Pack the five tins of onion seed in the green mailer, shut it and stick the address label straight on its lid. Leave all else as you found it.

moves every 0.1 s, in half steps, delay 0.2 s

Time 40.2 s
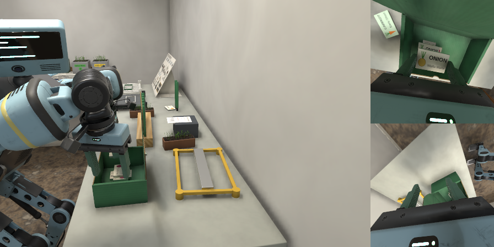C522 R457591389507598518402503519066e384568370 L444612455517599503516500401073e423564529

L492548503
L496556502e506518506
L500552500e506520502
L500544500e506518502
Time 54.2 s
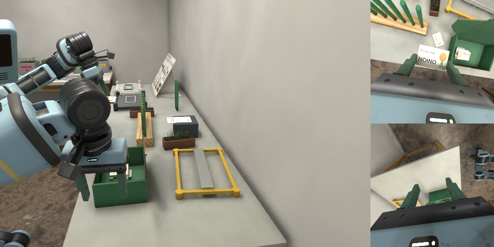C522 R459591368502598519400503493066e393568330 L426579502534594505514500401073e363556557

B497492505
hold
hold
hold
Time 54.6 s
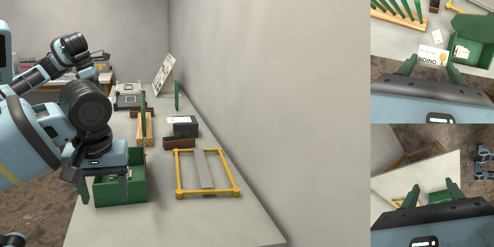C522 R460591366501598519401503491066e394568326 L423579500534594506516500401073e359556552

hold
hold
hold
hold
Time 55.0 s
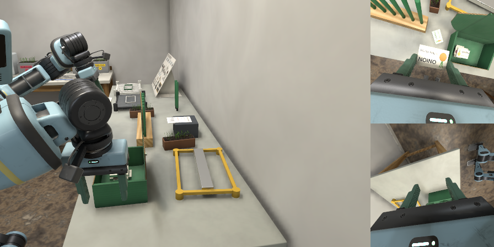C522 R460591366501598519400503491066e394568326 L423579500534594506516500401073e359556553

L509512483
L521524460
L531538439
L538548425
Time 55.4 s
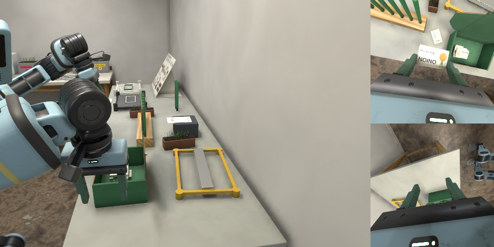C522 R460591366501598519401503491066e394568326 L424581497534594506516500401073e360556552

L540556417
L538558415
L535558413
L533560413e545516430
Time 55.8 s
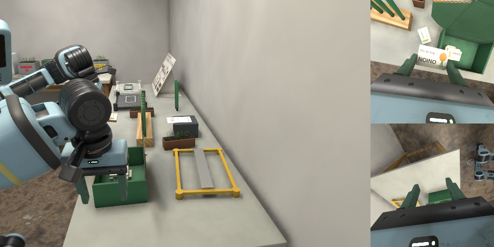C522 R460591366501598519400503491066e394568326 L432592481533594506516500401073e370558541

L532562417e539518433
L528560426e533524439
L522548444e524520452
L513534463
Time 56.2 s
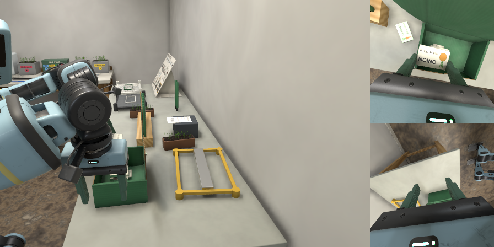C522 R460591366501598519400503491066e394568326 L440605462533594506516500401073e380562526

L507516481
hold
L500500502
hold
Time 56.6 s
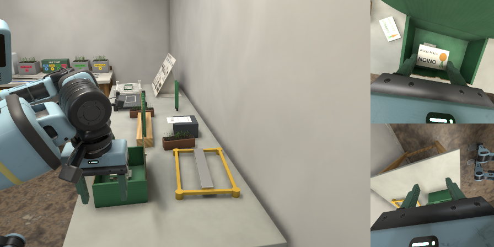C522 R460591366501598519401503491066e394568326 L442611455534594506516500401073e384565518

hold
hold
L500518498
L500538496
L500550496
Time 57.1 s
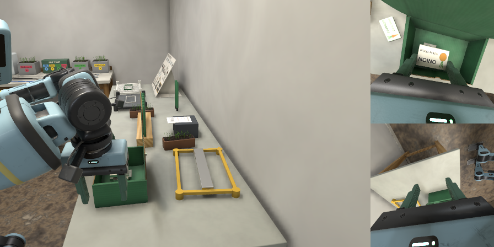C522 R460591366501598519400503491066e394568326 L442611456534594506516500401073e384566519

L500550498
L500542500
L498534500
L500518500
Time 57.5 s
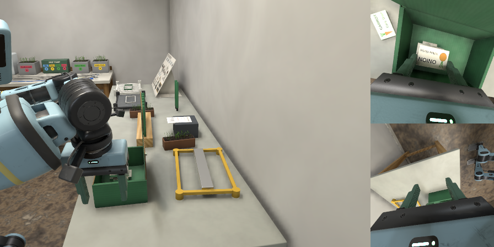C522 R460591366501598519400503491066e394568326 L442621455534594506516500401073e385570519

L500506500
hold
hold
R507492513502504500492 L500500500500500500512
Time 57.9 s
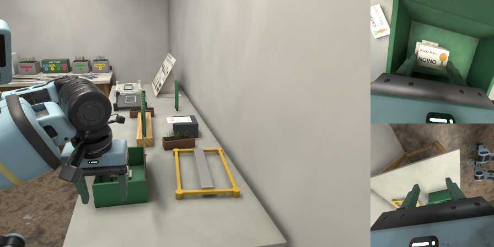C522 R460591366501598519400503491066e394568326 L442625455534594506516500401073e386573519

R516482531504508500500 L500496500
R524478554508514501500 L500478500
R530478572510518501500 L500454502
R531480584510520499500 L497428508500504500500
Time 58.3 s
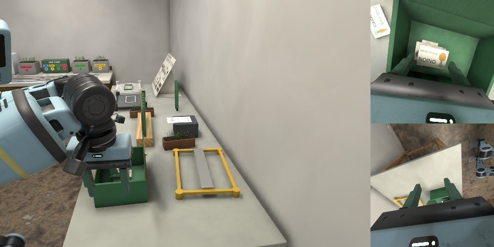C522 R462589370502598521400503495058e396567329 L442625455534594506516500401085e386573519

R529482590510520499500 L491412519500510498500
R527484592510520501500 L481410538498516496500
R525490592512520501500 L474416554496524494500
R521496589512520499500 L471420562497528492500e454468576
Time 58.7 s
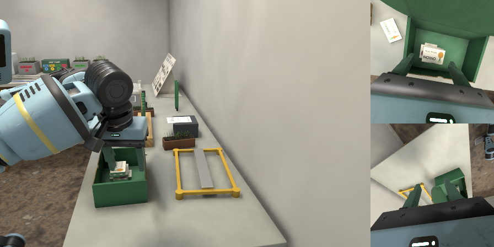C522 R469584389505596528401502510058e401564342 L441609458535594504511500401085e384566521

R514502579510518499500 L471422562497528492500e451474572
R508506558506514500500 L473422564498530494500
R505508540504510500500 L477422568498530494500
R502504520 L483424571498530494500
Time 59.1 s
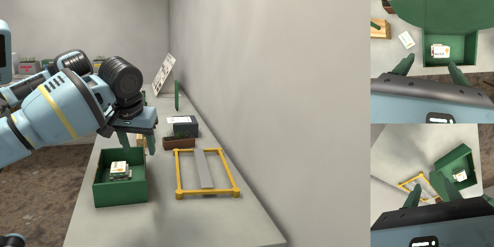C522 R472584407509593535403500524058e405563354 L434591471540591493490497401085e374560537

L492430575498530494500
R500500498 L504434580497530492500
L514442583497530492500
L530458582495532492500
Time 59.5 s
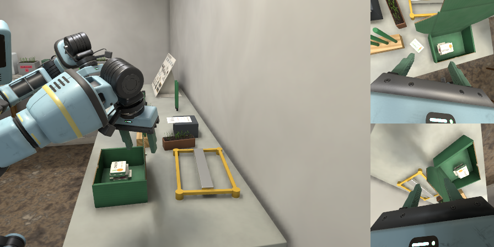C522 R473585410510593536404500527058e406564356 L432575487542589482468496405085e365559549

L544476573495532492500
L552502548497534492500
L556528520499536490500
L558554492497534490500
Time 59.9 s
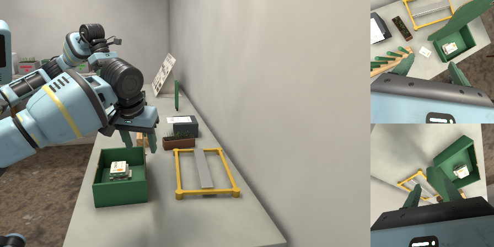C522 R473585410510593536404500527058e406564356 L439567504541586469446495416085e361561554

L556570474497532490500
L551574462497530492500e532536477
L547572458497528492500e530532476
R500500500 L536556467498520494500
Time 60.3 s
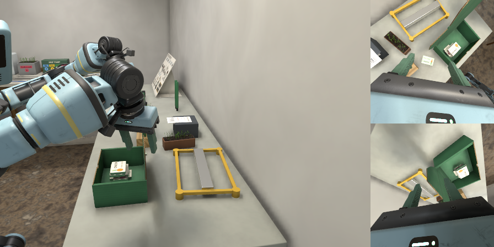C522 R473585410510593536404500527058e406564356 L451579501537583457426498433085e367569551

L522540478500512496500
L511518489500506498500
L502506496
hold
